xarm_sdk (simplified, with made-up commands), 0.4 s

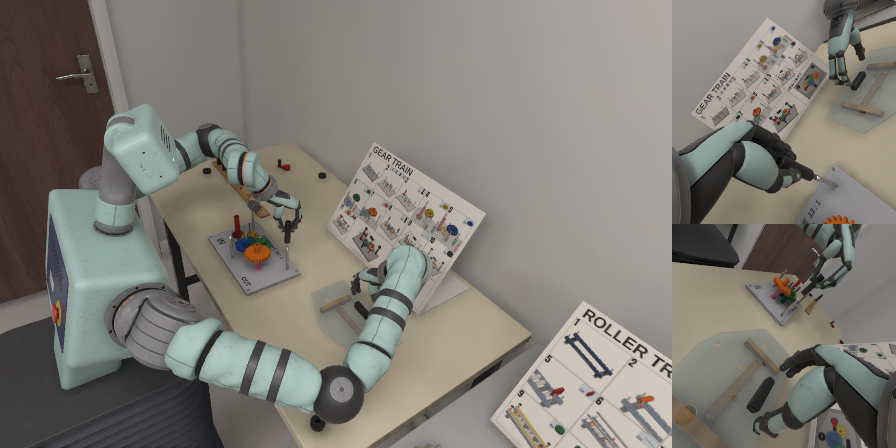R 565 -241 66, 0 -1 -100, 0 100 -1, 63, tips 13 1 105, 20 77 106, 5 77 105. L 486 -2 153, 0 1 -100, -98 20 0, 8, tips 13 -29 104, 20 -50 105, 5 -49 106. Base. Camera 58 -768 807, 49 65 -59, 82 -56 7
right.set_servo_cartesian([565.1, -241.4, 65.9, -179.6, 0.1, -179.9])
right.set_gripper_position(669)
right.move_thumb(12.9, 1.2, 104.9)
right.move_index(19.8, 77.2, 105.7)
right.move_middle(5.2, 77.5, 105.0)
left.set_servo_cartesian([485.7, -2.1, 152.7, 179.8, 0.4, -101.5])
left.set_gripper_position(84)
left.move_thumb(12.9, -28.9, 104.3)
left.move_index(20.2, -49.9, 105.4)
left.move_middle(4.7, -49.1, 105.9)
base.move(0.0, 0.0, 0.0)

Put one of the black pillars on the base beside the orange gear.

right.set_servo_cartesian([565.1, -240.6, 66.3, -179.5, 0.1, -179.9])
right.set_gripper_position(668)
right.move_thumb(13.0, 1.3, 104.9)
right.move_index(19.8, 77.3, 105.7)
left.set_servo_cartesian([485.0, -4.3, 145.2, 180.0, 0.0, -101.6])
left.set_gripper_position(0)
left.move_thumb(14.1, -40.3, 100.2)
left.move_index(18.2, -42.9, 102.4)
left.move_middle(4.5, -42.1, 102.4)
base.move(0.1, 0.1, 0.0)
